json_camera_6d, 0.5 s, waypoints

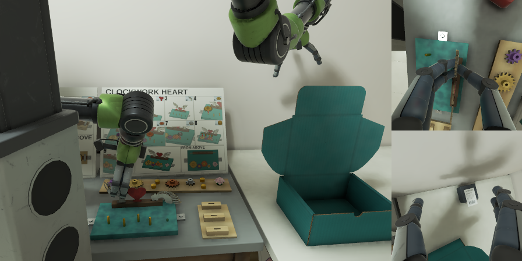R 352 -224 1011, 32 61 73, 94 -30 -16, 126, tips 0 -75 146, 12 74 147, -12 74 147. L -199 157 751, -26 95 18, -15 -23 96, 0, tips 0 7 145, 12 -7 146, -12 -7 146. Base. Camera 463, 3 -94 -33
{"right": {"position": [0.352, -0.224, 1.011], "rotation": [-0.126, -0.732, 0.670, 0.940, -0.305, -0.156], "gripper": 0.126, "thumb": [0.000, -0.075, 0.146], "index": [0.012, 0.074, 0.147], "middle": [-0.012, 0.074, 0.147]}, "left": {"position": [-0.199, 0.157, 0.751], "rotation": [-0.953, -0.224, -0.202, -0.151, -0.226, 0.962], "gripper": 0.000, "thumb": [0.000, 0.007, 0.145], "index": [0.012, -0.007, 0.146], "middle": [-0.012, -0.007, 0.146]}, "base": [0.000, 0.000, 0.000]}

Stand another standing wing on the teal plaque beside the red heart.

{"right": {"position": [0.352, -0.224, 1.011], "rotation": [-0.126, -0.732, 0.670, 0.939, -0.305, -0.156], "gripper": 0.126, "thumb": [0.000, -0.075, 0.146], "index": [0.012, 0.074, 0.147], "middle": [-0.012, 0.074, 0.147]}, "left": {"position": [-0.198, 0.160, 0.753], "rotation": [-0.953, -0.225, -0.202, -0.151, -0.226, 0.962], "gripper": 0.000, "thumb": [0.000, -0.001, 0.141], "index": [0.012, 0.001, 0.142], "middle": [-0.012, 0.001, 0.143]}, "base": [0.000, 0.000, 0.000]}
